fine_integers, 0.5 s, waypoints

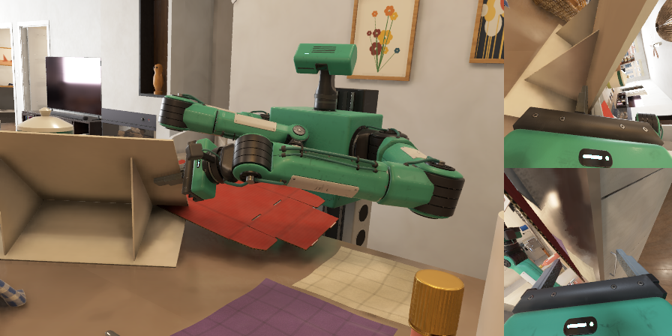R 344 108 996, 65 47 -61, -63 -11 -76, 108. L 753 105 1085, 35 -88 -31, -43 -45 78, 3. Base. Camera 1220 814 1286, -70 -68 -20, -70 71 6
34360,10772,99575,-18345,12945,-3630,10762,75278,10548,108477,19308,-2199,6605,293,0,0,0

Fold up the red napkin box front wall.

36811,12330,100503,-18351,10559,-3911,9962,75256,10547,108513,19248,-2131,6578,0,14,-7,-4
